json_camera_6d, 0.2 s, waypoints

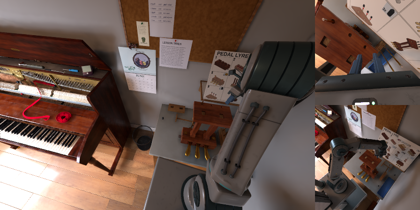R 422 -23 655, -4 60 80, 85 -40 35, 27. Base. Camera 920, 0 -65 -76
{"arm": {"position": [0.422, -0.023, 0.655], "rotation": [-0.528, -0.690, 0.495, 0.848, -0.399, 0.348], "gripper": 0.027}, "base": [0.000, 0.000, 0.000]}

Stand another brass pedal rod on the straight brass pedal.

{"arm": {"position": [0.475, -0.012, 0.646], "rotation": [-0.526, -0.705, 0.476, 0.848, -0.396, 0.352], "gripper": 0.027}, "base": [0.000, 0.000, 0.000]}
